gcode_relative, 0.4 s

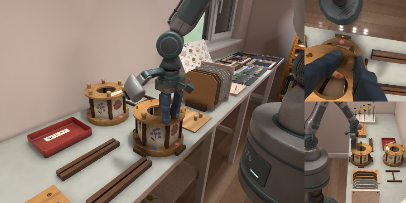R 441 -96 152, 1 1 -100, 78 63 1, 28. Base. Camera 530 488 496, -6 -90 -43, -100 6 2

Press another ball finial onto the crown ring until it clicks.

G91 G1 X-5.3 Y-6.7 Z37.6 A-0.2 B-0.1 C2.5 S28.5
